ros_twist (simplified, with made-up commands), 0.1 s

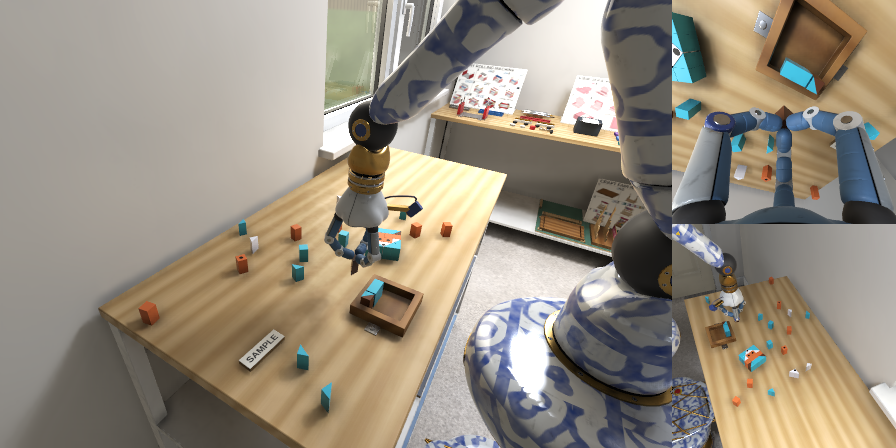R 458 -8 91, 2 1 -100, 5 100 1, 7, tips 0 -11 133, 11 6 133, -10 6 133. Base. Camera 247 479 489, 40 -75 -52, -87 -50 5

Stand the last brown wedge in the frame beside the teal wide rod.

twist: {linear: {x: -0.145, y: -0.094, z: -0.031}, angular: {x: 0.02, y: -0.02, z: 0.79}}
gripper: {position: 0.004}
thumb: {thumb_x: 0.000, thumb_y: 0.000, thumb_z: 0.000}
index: {index_x: 0.000, index_y: 0.000, index_z: 0.000}
middle: {middle_x: 0.000, middle_y: 0.000, middle_z: 0.000}
cmd_vel: {linear: {x: 0.000, y: 0.000}, angular: {z: 0.00}}
